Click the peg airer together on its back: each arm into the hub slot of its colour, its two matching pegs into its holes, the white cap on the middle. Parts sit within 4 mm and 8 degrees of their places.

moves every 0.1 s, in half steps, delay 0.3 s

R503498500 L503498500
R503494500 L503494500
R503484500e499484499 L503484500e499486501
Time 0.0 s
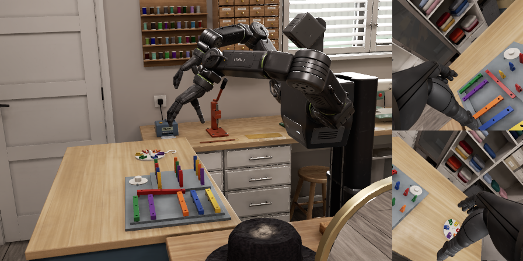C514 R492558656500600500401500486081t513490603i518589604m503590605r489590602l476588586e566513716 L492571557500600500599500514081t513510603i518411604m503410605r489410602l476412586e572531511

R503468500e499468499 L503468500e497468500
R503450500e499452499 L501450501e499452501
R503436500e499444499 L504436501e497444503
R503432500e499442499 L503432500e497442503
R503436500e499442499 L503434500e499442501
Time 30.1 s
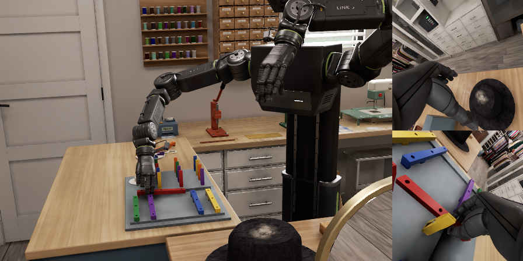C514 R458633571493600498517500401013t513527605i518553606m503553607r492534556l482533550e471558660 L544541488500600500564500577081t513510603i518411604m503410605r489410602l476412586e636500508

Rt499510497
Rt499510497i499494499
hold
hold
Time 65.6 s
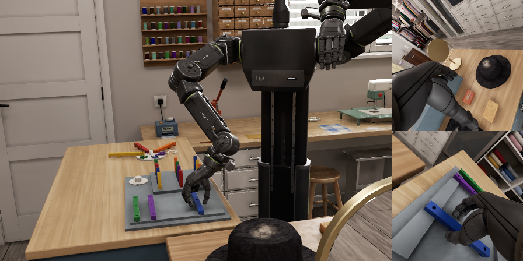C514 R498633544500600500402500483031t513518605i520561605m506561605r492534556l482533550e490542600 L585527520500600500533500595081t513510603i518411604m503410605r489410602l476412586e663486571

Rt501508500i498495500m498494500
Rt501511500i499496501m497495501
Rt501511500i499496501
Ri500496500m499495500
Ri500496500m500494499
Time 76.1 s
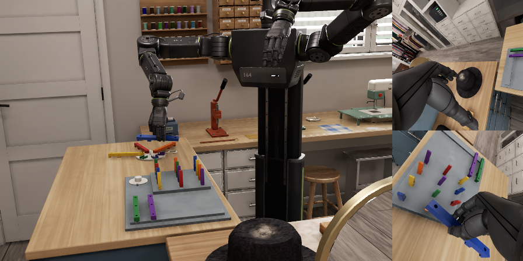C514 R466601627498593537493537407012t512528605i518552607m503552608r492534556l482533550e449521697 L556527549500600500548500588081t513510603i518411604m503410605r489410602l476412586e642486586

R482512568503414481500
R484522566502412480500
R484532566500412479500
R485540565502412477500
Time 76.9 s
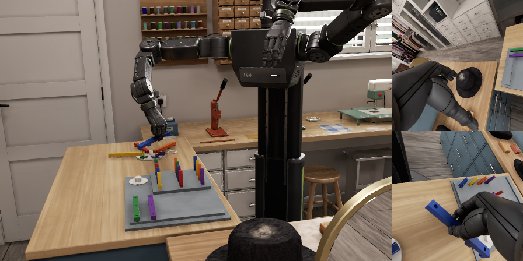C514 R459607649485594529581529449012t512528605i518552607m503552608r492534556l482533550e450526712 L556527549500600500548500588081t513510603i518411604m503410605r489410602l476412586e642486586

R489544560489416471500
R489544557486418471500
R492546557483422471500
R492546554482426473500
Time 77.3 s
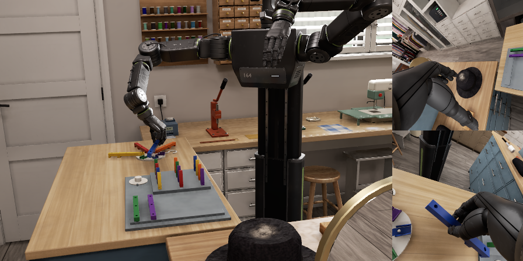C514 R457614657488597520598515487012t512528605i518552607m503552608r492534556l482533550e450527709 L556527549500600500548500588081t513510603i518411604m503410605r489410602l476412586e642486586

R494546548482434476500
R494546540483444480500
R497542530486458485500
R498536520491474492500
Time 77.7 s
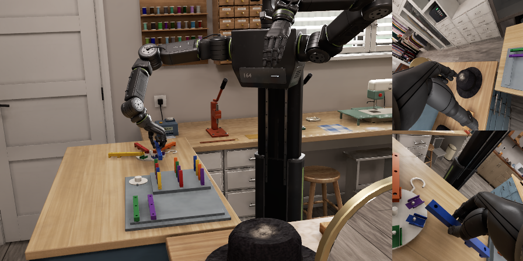C514 R455623666499600506595499532012t512528605i518552607m503552608r492534556l482533550e450532707 L556527549500600500548500588081t513510603i518411604m503410605r489410602l476412586e642486586

R501526511494486497500
R502516504
hold
hold
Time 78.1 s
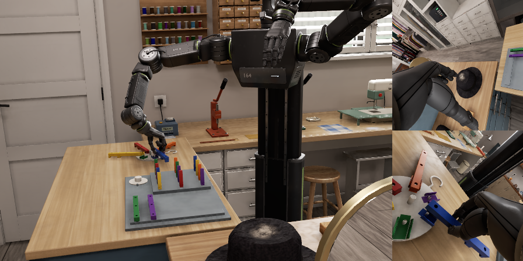C514 R455629670505600501587495549012t512528605i518552607m503552608r492534556l482533550e450535706 L556527549500600500548500588081t513510603i518411604m503410605r489410602l476412586e642486586

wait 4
R504498498
Re500496492
hold
hold
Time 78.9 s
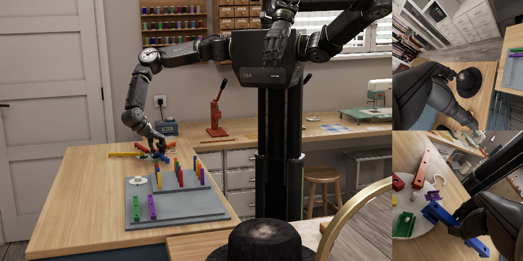C514 R455630670505600500586496550012t512528605i518552607m503552608r492534556l482533550e450536705 L556527549500600500548500588081t513510603i518411604m503410605r489410602l476412586e642486586

R503498503
hold
hold
R501504501
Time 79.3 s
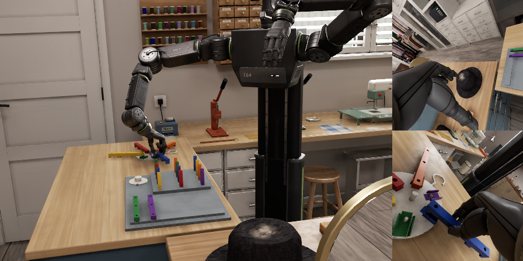C514 R455630670505600500586496550012t512528605i518552607m503552608r492534556l482533550e450535704 L556527549500600500548500588081t513510603i518411604m503410605r489410602l476412586e642486586

R501510501
R501516501
R501518501
R501518501
R501516501
hold
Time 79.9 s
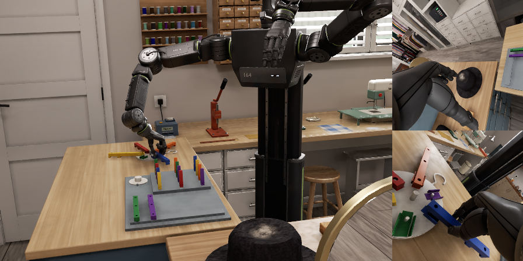C514 R455632670505600500586496550012t512528605i518552607m503552608r492534556l482533550e450536703 L556527549500600500548500588081t513510603i518411604m503410605r489410602l476412586e642486586

hold
hold
hold
R503500503t499502500i500497500m500497499
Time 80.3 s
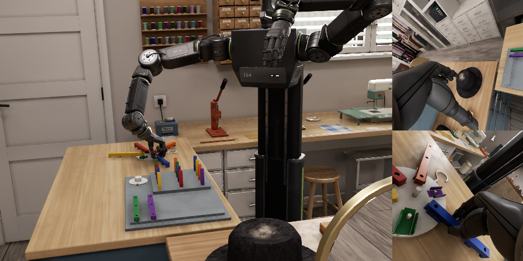C514 R455634670505600500586496550012t512528605i518553607m503552608r492534556l482533550e450537702 L556527549500600500548500588081t513510603i518411604m503410605r489410602l476412586e642486586

Rt500499500i500499500m500499500
R501498501i500501500m500501500
R501494501t500499500i500502500m500502500
R499484504t500499500i499503500m500503500
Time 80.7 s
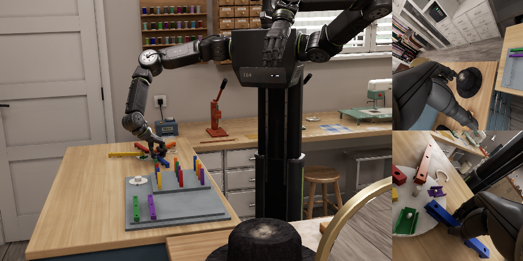C514 R455635670505600500586496550013t512527606i518553608m503552608r492534556l482533550e450537702 L556527549500600500548500588081t513510603i518411604m503410605r489410602l476412586e642486586

R493478507500500503500t500498499i499503499m500503499
R480474520500502506500t500494499i500507499m500506499
R465478530500504506500t500493499i502506498m501506498
R455486538500504506500t500495500i502504499m502504499
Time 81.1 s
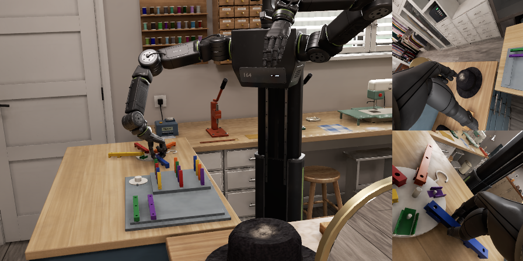C514 R455634670505600500586496550017t512525606i517555607m503555608r492534556l482533550e450537703 L556527549500600500548500588081t513510603i518411604m503410605r489410602l476412586e642486586

R454496536500504506500t500498500i502500499m502501499
R467506527
R482512517
R495520506
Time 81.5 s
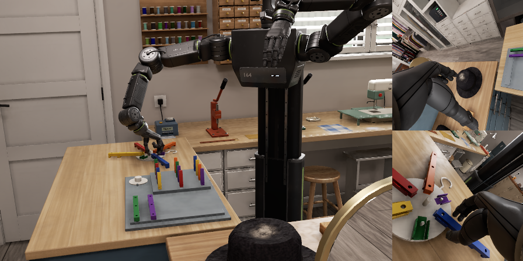C514 R448631675501600500587499549029t512519605i519560606m504560606r492534556l482533550e450535708 L556527549500600500548500588081t513510603i518411604m503410605r489410602l476412586e642486586

R500522500e499508475
R499524499m501499500e500510476
R497528497
Ri500501501
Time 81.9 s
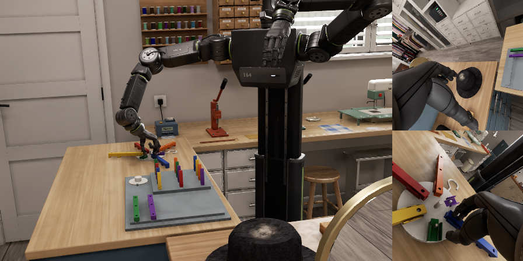C514 R446632677501600501588499548027t512519605i520559605m505559605r492534556l482533550e450536707 L556527549500600500548500588081t513510603i518411604m503410605r489410602l476412586e642486586

R496524499m500501501
R496516499m500502502
R497508500i499502502
R497506500
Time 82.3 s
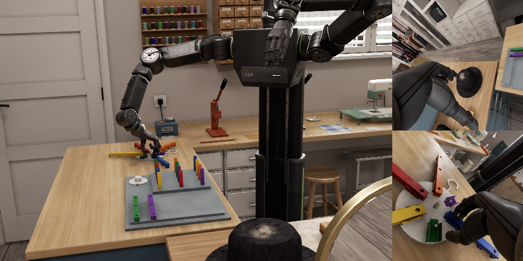C514 R446633677501600501588498548026t512519605i520558604m505558604r492534556l482533550e450536705 L557527549500600500548500588081t513510603i518411604m503410605r489410602l476412586e642486585

Rm500502502
hold
hold
hold
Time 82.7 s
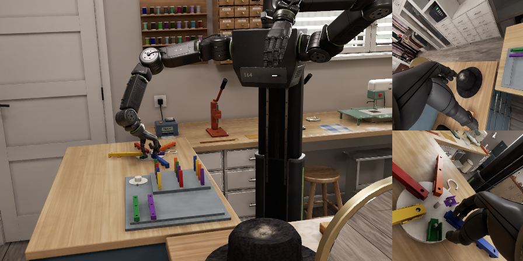C514 R446632677501600501588498548028t512519605i520559605m505560605r492534556l482533550e450536706 L556527549500600500548500588081t513510603i518411604m503410605r489410602l476412586e642486585

hold
R500504500t500499500i499503501m500503501
R500494500497500503500
R501468501490502508500i499504501m500504501
R503438503482504514500i500503500
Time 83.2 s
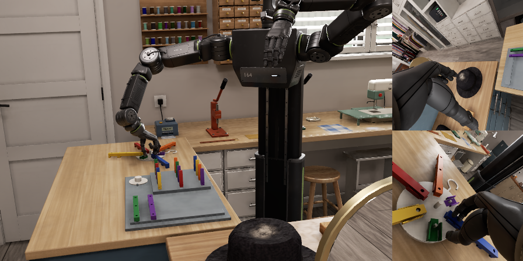C514 R446632677501600501588499548027t512519605i520559606m505559605r492534556l482533550e450536706 L556527549500600500548500588081t513510603i518411604m503410605r489410602l476412586e642486586

R506406505474508523500i501500499m500500499
R509388508466510529500i501498499m500498499
R510380507462512533500
R509380505462512533500
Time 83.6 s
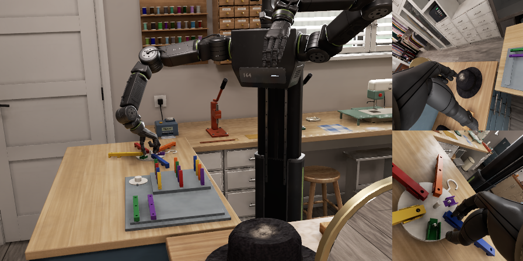C514 R445627677496600496588505547032t512518605i519562606m505563606r492534556l482533550e451531717 L555527549500600500548500588081t513510603i518411604m503410605r489410602l476412586e642486586

R507388504465512533500
R506400503470512530500
R504424504477508522500
R503450503484506515500
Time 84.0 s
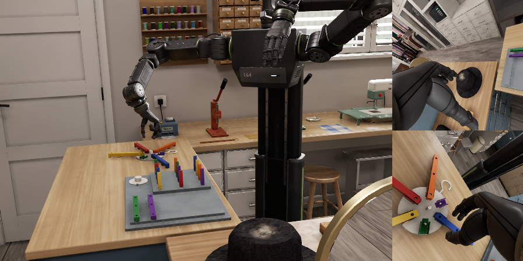C514 R446608677478595477588529538030t512518605i520561606m505561605r492534556l482533550e460527739 L556527550500600500548500588081t513510603i518411604m503410605r489410602l476412586e642486586

R503474503
hold
hold
hold
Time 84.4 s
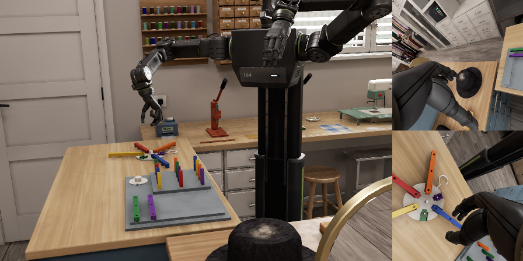C514 R446597677466588468585544530030t512518605i520561606m505561605r492534556l482533550e466526747 L556527549500600500548500588081t513510603i518411604m503410605r489410602l476412586e642486586

hold
hold
B503502503
B513509513
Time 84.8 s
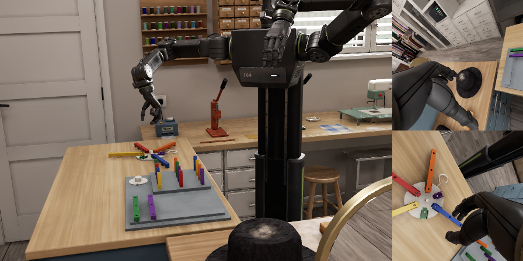C514 R446596677465587466584545529030t512518605i520561606m505561605r492534556l482533550e467526748 L556527549500600500548500588081t513510603i518411604m503410605r489410602l476412586e642486586

B526519525
B538528536
B544533542
B544534543
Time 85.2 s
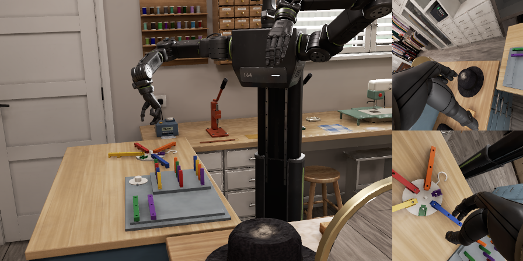C514 R446596672465587465584545530030t512518605i520561606m505561605r492534556l482533550e466526745 L559526547500600499546500589081t513510603i518411604m503410605r489410602l476412586e643486584

B538529538
B528521528
B514510515
B508505508
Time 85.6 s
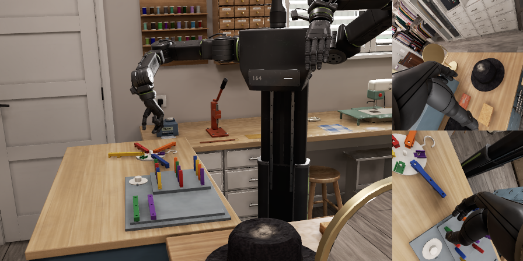C514 R455596627470588462579545542030t512518605i520561606m505561605r492534556l482533550e464526704 L583529517500600501535499594081t513510603i518411604m503410605r489410602l476412586e662486569

B514505512
B529510523
B540514533
B547518539
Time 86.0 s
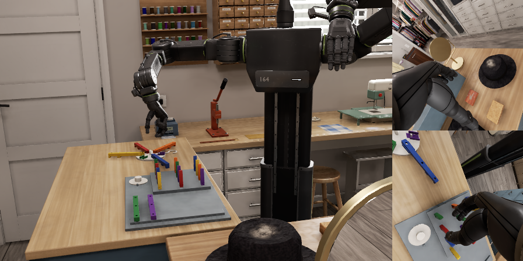C514 R457595621471587460578546544030t512518605i520561606m505561605r492534556l482533550e465526696 L589527516500600500532500595081t513510603i518411604m503410605r489410602l476412586e666486567

B548518539
B544517536
B535513528
B522508518
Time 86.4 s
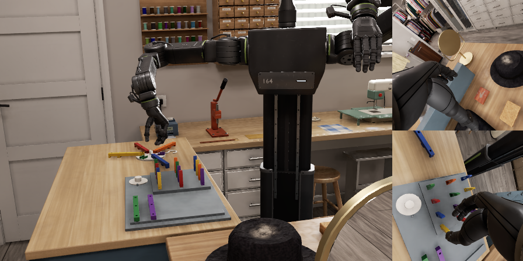C514 R461596590475587458573545551030t512518605i520561606m505561605r492534556l482533550e462526669 L602528497500600501522499597081t513510603i518411604m503410605r489410602l476412586e673486558

hold
hold
hold
hold
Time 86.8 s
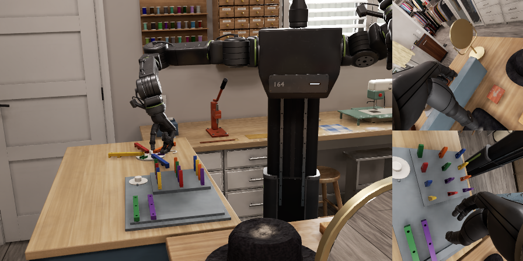C514 R468596568478587457569545556030t512518605i520561606m505561605r492534556l482533550e463526644 L615527485500600500515500599081t513510603i518411604m503410605r489410602l476412586e683486550

hold
hold
hold
hold
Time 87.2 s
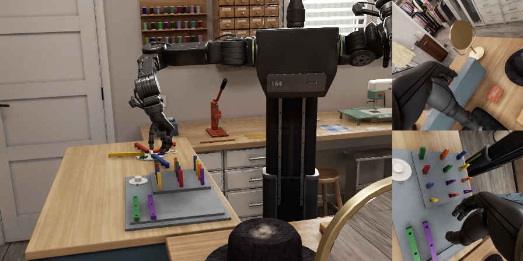C514 R466596570478587456570545556030t512518605i520561606m505561605r492534556l482533550e462526644 L613527487500600500516500599081t513510603i518411604m503410605r489410602l476412586e682486550

hold
hold
hold
hold
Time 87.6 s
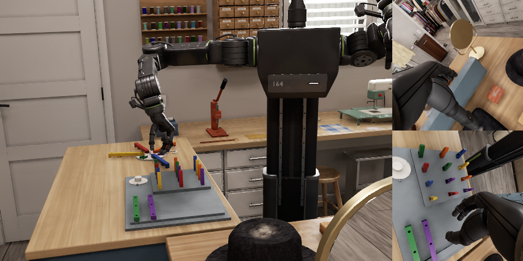C514 R467596569478587456569545556030t512518605i520561606m505561605r492534556l482533550e462526643 L614527486500600500516500599081t513510603i518411604m503410605r489410602l476412586e682486550

hold
hold
R502504504e500506500 L503504505e500506500
R502520504e499522499 L503518505e499522499
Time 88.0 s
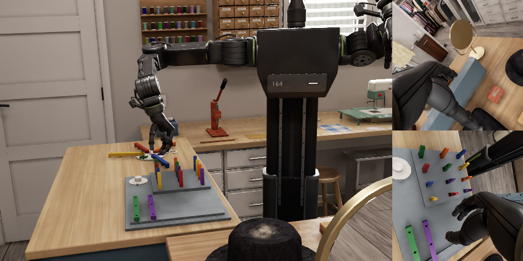C514 R467596569478587456570545556030t512518605i520561606m505561605r492534556l482533550e462526643 L613527486500600500516500599081t513510603i518411604m503410605r489410602l476412586e682486549

R503540503e500540497 L503540503e499540499
R501556501e498552496 L501556501e500554497
R503564500e498554496 L503566500e500560497
R501560501e498556496 L501562501e500560497
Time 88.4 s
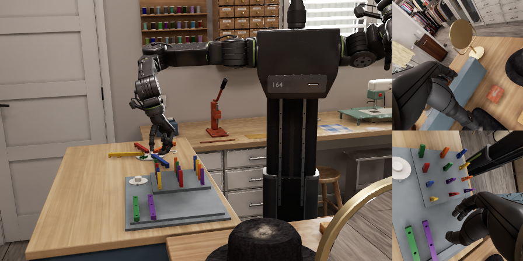C514 R467599569478587456570545556030t512518605i520561606m505561605r492534556l482533550e462528643 L614530486500600500516500599081t513510603i518411604m503410605r489410602l476412586e682489550

R503550503e500556500 L503550503e499554501
Re500544503 L503530503e497538500
hold
R501502501
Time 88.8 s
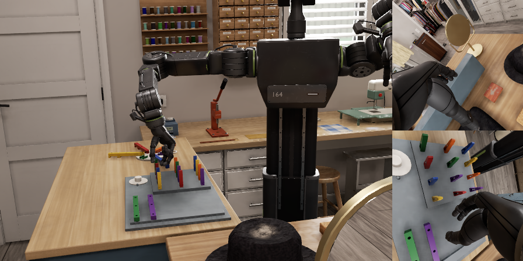C514 R467609569478587457569545556030t512518605i520561606m505561605r492534556l482533550e462537643 L614540486500600500516500599081t513510603i518411604m503410605r489410602l476412586e683498549

hold
hold
hold
hold
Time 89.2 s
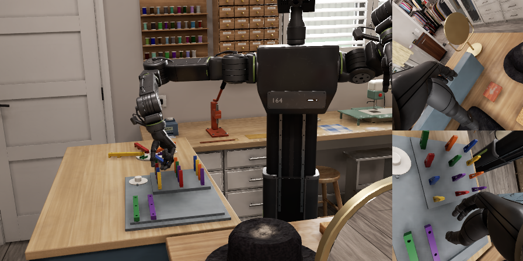C514 R467610569478587456570545556030t512518605i520561606m505561605r492534556l482533550e462541643 L614542486500600500516500599081t513510603i518411604m503410605r489410602l476412586e682500550

R501502499501502499500
R502504489505508497500
R498516463515518492500
R495526437526532486500
R490540403535548475500 L501500501
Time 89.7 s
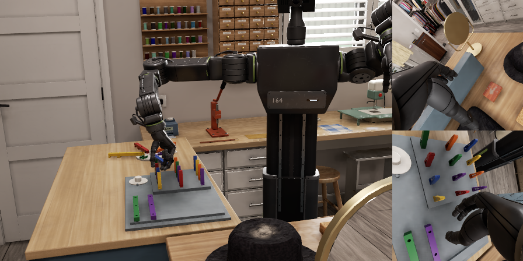C514 R467610569478587457570545556030t512518605i520561606m505561605r492534556l482533550e462541643 L614542486500600500516500599081t513510603i518411604m503410605r489410602l476412586e682500549

R488546379544560466500
R487552370542564462500
R488552379538560464500
R492548407527546470500
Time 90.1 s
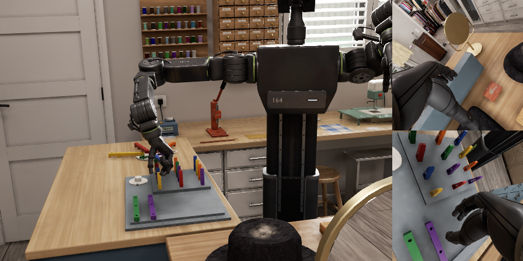C514 R466614561479593470580534550030t512518605i520561606m505561605r492534556l482533550e459540629 L614542486500600500516500599081t513510603i518411604m503410605r489410602l476412586e682500549

R497542438516532479500
R501530469
R499520489501508496500
hold
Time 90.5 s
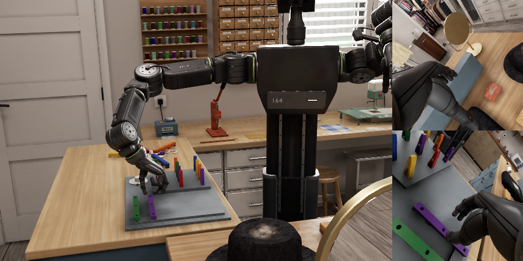C514 R463623542494600497597506525030t512518605i520561606m505561605r492534556l482533550e460544599 L613542486500600500516500599081t513510603i518411604m503410605r489410602l476412586e682500550

hold
hold
hold
R503498503
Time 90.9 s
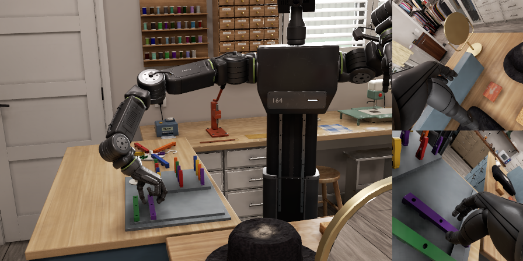C514 R463627538499600500598501517030t512518605i520561606m505561605r492534556l482533550e463548592 L614542486500600500516500599081t513510603i518411604m503410605r489410602l476412586e683500550

hold
R503504503
R503514503
R504522501
R503526500
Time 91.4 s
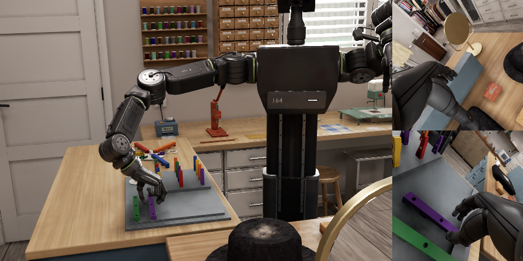C514 R463627538499600500598501517030t512518605i520561606m505561605r492534556l482533550e463548592 L614542486500600500516500599081t513510603i518411604m503410605r489410602l476412586e683500550

R503524500
R503520503
R503512503
hold
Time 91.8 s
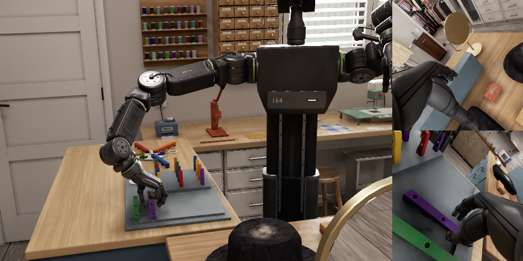C514 R463630538499600500598501517030t512518605i520561606m505561605r492534556l482533550e463550591 L614542486500600500516500599081t513510603i518411604m503410605r489410602l476412586e682500550

hold
hold
Rt501508500i498495500m498494500
Rt501511500i499496501m498495501
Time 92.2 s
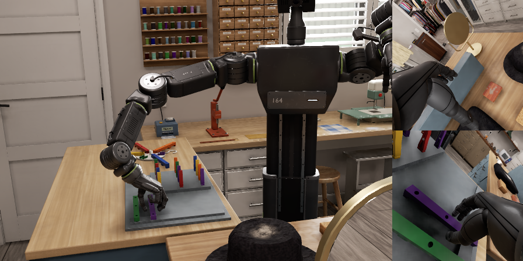C514 R463633538499600500598501518030t512518605i520561606m505561605r492534556l482533550e464551590 L614542486500600500516500599081t513510603i518411604m503410605r489410602l476412586e683500550

Rt501511500i499496501m498495501
Ri500496500m499495500
Ri499495500m500494500
Rt501504499i499495500m500494499
Rt501506498i499495500m501493499
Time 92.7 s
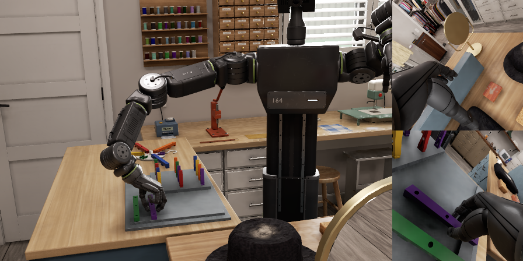C514 R463633538499600500598501517017t513527605i519557606m503556606r492534556l482533550e464551590 L614542486500600500516500599081t513510603i518411604m503410605r489410602l476412586e682500550

Rt500507498i500493499m501493498
R501500501t500509497i500493498
Rt500511497
Rt499513496
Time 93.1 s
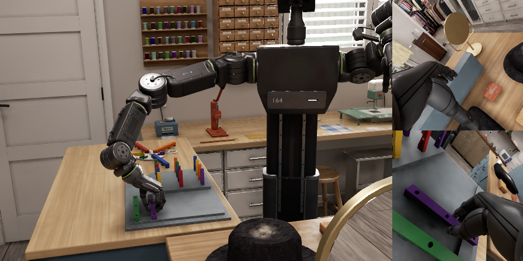C514 R464633538499600500598501517013t513528605i518553607m503552607r492534556l482533550e464551590 L614542486500600500516500599081t513510603i518411604m503410605r489410602l476412586e682500550

hold
hold
R501488501
R501472501e496482504
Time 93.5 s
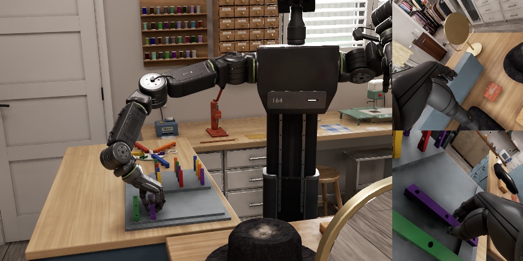C514 R463633538499600500598501517012t513527605i519552607m503552607r492534556l482533550e464551590 L614542486500600500516500599081t513510603i518411604m503410605r489410602l476412586e682500550

R501444501e489470515
R501418501e487454523
R503398503e486442522
R503394503e489428515 Le499498499
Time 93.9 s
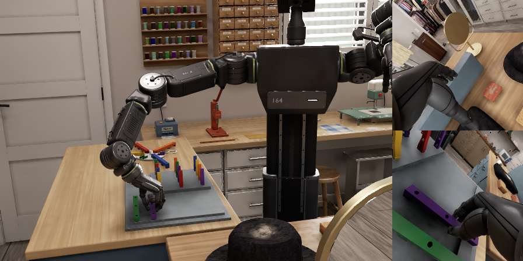C514 R463632538499600500598501517012t513528605i519552607m503552607r492534556l482533550e464551590 L614542486500600500516500599081t513510603i518411604m503410605r489410602l476412586e682500550

R503412503e496434504 Le499500499
R503436503e500448500
R502462504e501468496
hold
